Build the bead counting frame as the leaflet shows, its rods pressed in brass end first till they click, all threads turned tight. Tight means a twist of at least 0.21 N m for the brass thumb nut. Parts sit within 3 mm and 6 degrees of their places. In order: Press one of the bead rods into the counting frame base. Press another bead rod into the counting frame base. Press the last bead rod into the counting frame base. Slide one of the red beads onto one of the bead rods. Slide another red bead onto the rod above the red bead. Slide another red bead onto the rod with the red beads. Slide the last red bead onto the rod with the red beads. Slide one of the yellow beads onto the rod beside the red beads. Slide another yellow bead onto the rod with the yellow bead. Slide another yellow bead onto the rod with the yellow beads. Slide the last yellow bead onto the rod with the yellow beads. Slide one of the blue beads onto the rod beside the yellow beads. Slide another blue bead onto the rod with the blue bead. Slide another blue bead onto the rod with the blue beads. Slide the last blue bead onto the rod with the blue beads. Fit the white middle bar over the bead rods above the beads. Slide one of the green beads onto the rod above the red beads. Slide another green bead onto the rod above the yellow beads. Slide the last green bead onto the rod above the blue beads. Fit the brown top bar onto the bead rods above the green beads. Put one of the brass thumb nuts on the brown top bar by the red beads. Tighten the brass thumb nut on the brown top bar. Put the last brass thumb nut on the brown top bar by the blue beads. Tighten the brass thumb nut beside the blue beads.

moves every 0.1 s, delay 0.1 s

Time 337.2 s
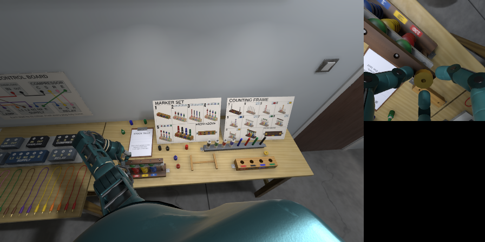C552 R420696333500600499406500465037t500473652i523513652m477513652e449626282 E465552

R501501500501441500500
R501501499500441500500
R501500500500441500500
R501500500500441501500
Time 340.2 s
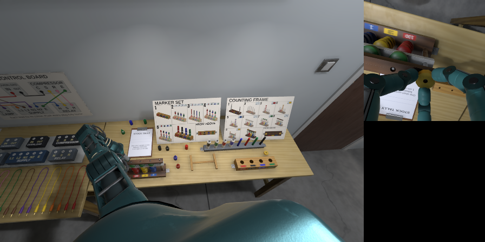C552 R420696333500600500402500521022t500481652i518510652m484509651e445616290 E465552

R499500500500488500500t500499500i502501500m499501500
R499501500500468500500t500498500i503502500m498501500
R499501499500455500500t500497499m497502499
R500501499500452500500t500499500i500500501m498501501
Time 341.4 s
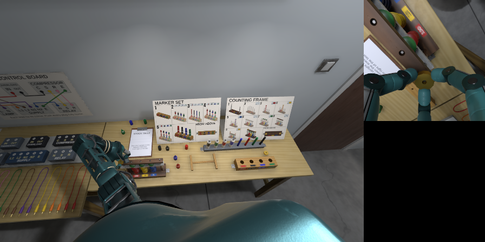C552 R420696333500600500408500461022t500481652i517510652m484509651e450630280 E465552

R499499501500525500500t500521488i473484481m527485481
R500499501500525500500t500524486i470483478m529483478
R502499501500525500500t500526485m528484479
R502499500499525500500t500527484
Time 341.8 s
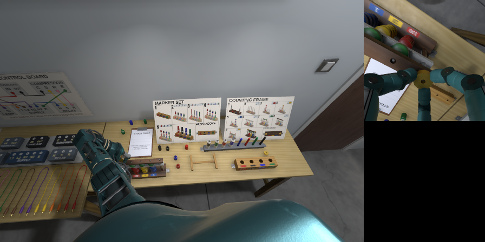C552 R420697333500600501400500495019t500479652i515509651m486508650e447622285 E465552

R502499499499520500500i471483478m527484479
Rm527483479
Rt500527484i470482477m528483479
Rt500527484i468481475m529483478
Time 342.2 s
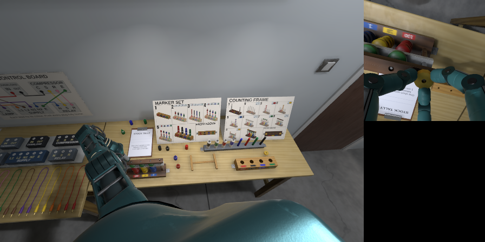C552 R420697333500600500402500520020t500481651i516509651m486508650e444616290 E465552

Rt500527483i467480473m529482476
Rt500521489i473484482m523486484
R500499498500501500500t500507497i490494496m509495496
Rt500499500i500500501m499500500
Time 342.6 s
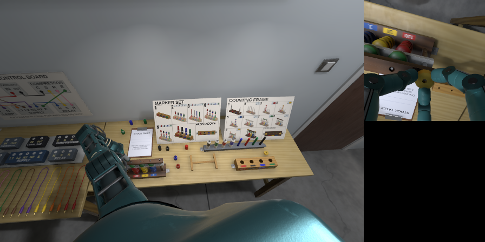C552 R420697333500600500402500521020t500481651i517510651m486508650e445616290 E465552

Rt500499500i501500500
Rt500499499i501501499m499501499
Rt500498499i502501499m499500499
Rt500495500i505503500m495503500
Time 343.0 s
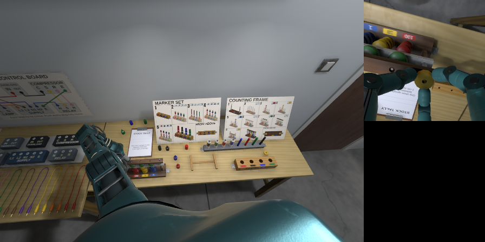C552 R420696333500600500402500522026t500478651i519511651m482510651e445616291 E465552

R500500500t500492501i505503501m493504501
Rt500495501m493504501
Ri503502501m496502501
Rt500500501
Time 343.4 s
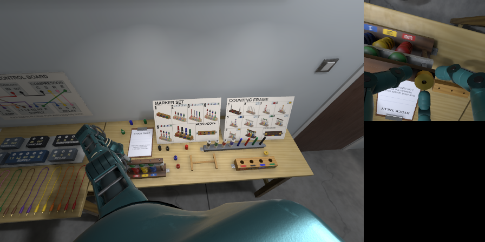C552 R420696333500600500402500522040t500472652i524514652m476514652e445616291 E465552

R500499501t500498501i502501501m498501501
R499494502i502501500
R498489502501499501500
R499489503501494502500
R500491505501488503500
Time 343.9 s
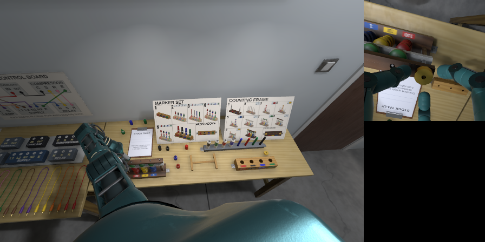C552 R420693333499600501402499520043t500470653i526515652m474515653e446619289 E465552

R502494506501485504500
R506496504502483504500
R516497498504484504500
R527498492506485504500
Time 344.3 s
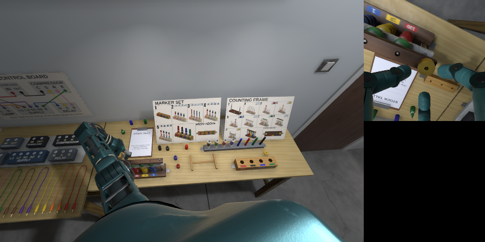C552 R421691335493600502400493497044t500470653i526515652m474515653e453629283 E465552

R537501482506487503500
R544504475506490501500
R545506469504493500500
R543508467502496499500
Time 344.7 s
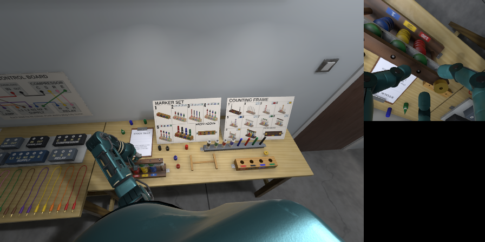C552 R435691329488599509402490480044t500470653i526515652m474515653e466642270 E465552

R542515471499500498500
R542521475497503496500
R542525479495505495500
R542526481495507494500
